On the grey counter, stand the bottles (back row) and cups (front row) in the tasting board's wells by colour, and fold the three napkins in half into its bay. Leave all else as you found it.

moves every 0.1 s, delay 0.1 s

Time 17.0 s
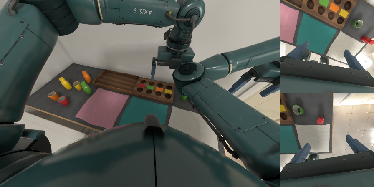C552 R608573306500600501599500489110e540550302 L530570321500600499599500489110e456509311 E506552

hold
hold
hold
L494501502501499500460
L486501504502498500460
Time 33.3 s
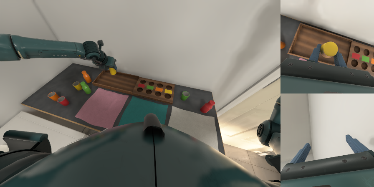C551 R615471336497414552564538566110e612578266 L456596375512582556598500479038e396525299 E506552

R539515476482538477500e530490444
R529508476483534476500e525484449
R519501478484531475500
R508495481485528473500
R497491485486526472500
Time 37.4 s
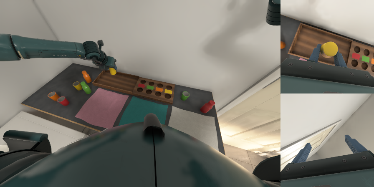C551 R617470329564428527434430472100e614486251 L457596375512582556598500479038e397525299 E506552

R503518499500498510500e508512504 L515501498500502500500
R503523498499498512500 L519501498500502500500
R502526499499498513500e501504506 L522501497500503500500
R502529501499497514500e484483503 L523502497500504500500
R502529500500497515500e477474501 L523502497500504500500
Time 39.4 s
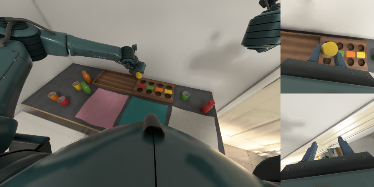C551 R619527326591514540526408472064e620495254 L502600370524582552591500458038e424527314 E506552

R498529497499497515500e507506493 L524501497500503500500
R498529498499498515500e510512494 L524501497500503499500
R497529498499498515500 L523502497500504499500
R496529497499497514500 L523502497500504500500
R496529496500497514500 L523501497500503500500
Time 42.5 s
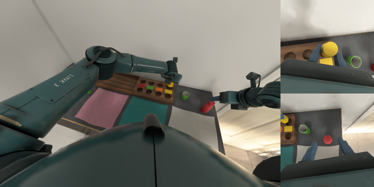C551 R601601314507587550599500487064e637538224 L556614363535582546579500439038e471544312 E506552

L498508498
L499508499
L500506500
L500504500
L500502500
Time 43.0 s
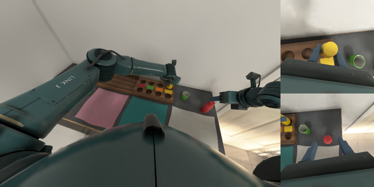C551 R601601314507587550599500487064e637538224 L555618363535582546579500439038e471545312 E506552

hold
hold
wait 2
L500501500
L500502500
L500504500
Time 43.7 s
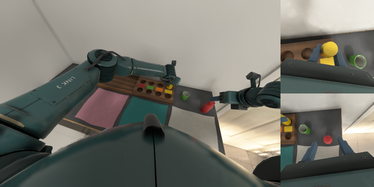C551 R601601314507587550599500487064e637538224 L555619363535582546579500439038e471546312 E506552

L500504500
L500505499
L500505499
L500505500
L500504500
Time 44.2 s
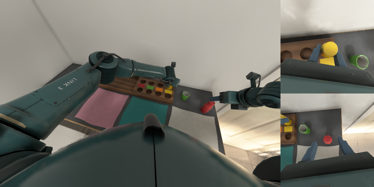C551 R601601314507587550599500487064e637538224 L555621363535582546579500439038e472547312 E506552

L500504500
L500504500
L500504500
L500500500
hold
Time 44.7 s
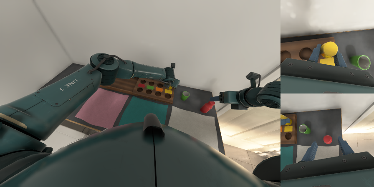C551 R601600314507587550599500487064e637538225 L556623363535581546579500439038e472549312 E506552

hold
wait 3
L500500500500500500520
hold
hold
hold
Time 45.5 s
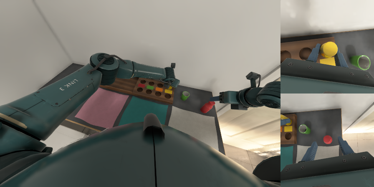C551 R601601314507587550599500487064e637538224 L555623363535582546579500439047e472548311 E506552

hold
hold
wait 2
R500501500 L499494498
R500502500 L498487496
R500503501 L496479495
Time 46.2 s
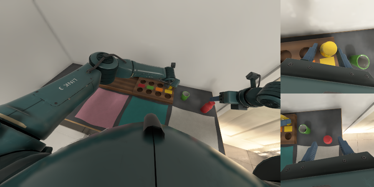C551 R601601314507587550599500487064e637538224 L555621362535582546579500439058e472548312 E506552

R499504501 L494474493
R499505501 L489466492
R499506501 L483463491499499500500
R499506502 L472468493499496500500
R499506502 L463477496499493501500
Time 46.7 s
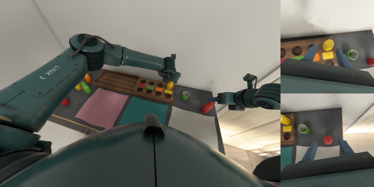C551 R601603314507587550599500487064e637536226 L549605358535582546580500440058e463536315 E506552

R499506502 L457485499499491501500
R499507501 L454491500498490500500
R499507501 L453494500498490500500
R499506502 L453494501499490501500
R500506502 L453494501499491501500
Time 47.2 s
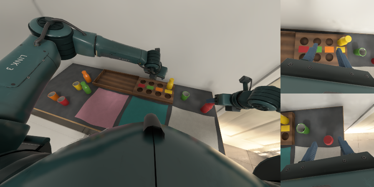C551 R601607315507587549599500487064e637533230 L526598358526583549589499454058e444528317 E506552

R500506502500499500500 L453493501499491501500
R500507501 L453493500499490501500
R499507501 L453493500499490500500
R499506501 L453494500499490500500
R499506501 L453494501499490501500
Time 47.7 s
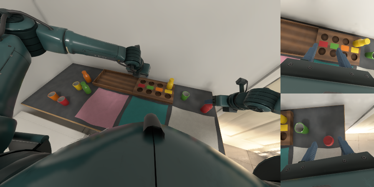C551 R600610316506587549599500488064e636531233 L501595358517584552596499470058e425523314 E506552

R500506502 L453494500499491501500e469492486
R500507502 L453495499498491501500
R500507501e499495507 L453496498499491500500
R499506501e498494509 L453499498499491500500
R500506501e499494507 L453501497499492500500
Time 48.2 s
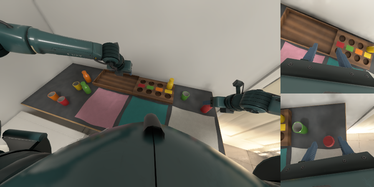C551 R601614316507587549599500488064e636529237 L477592357508585552599499487058e408521306 E506552

R500507501e499497507 L453503495499492501500
R500507501e499497507 L453505494499492501500
R500506501e498496508 L454506494499492500500
R500506501e498495508 L454507494499493500500
R500506501e498495508 L454506494499493500500
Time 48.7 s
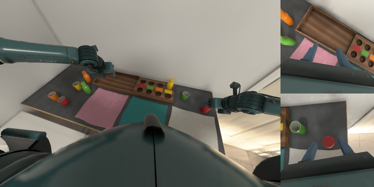C551 R601617317507587549599499488064e635526241 L452594354500586551600499501058e391523294 E506552

R499507501500500501500e498497508 L453506493499493500500
R500507501e498500507 L453506493499493500500
R500507501e499500506 L453506493499492500500
R500506502e498498508 L454506494499492501500
R500506501e497497509 L454507495500492501500e484515471
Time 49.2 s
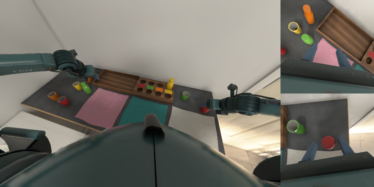C551 R600621317506587549599500487064e634526245 L428597351494587550599499514058e378528278 E506552

R500506501e497496509 L456510497500493500500
R500506501 L464515502499495500500
R500505501 L476517507
R500504501 L485517509
R500502501501500500500e499498503 L491513507
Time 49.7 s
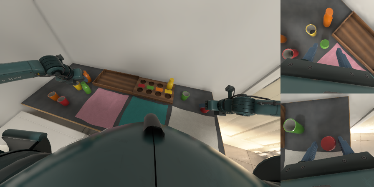C551 R601623318506587549599500487064e633524249 L410604352489587548597500522058e373533268 E506552

R500501500 L495507504
hold
hold
hold
hold
L500502501
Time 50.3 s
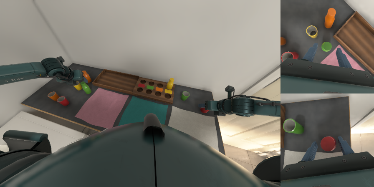C551 R601624318506586550599500487064e633524250 L408607353489587548597500522058e373533269 E506552

L500506501
R501500500 L500510502
L500513503501500500500
R502500500 L500516504
L500520503
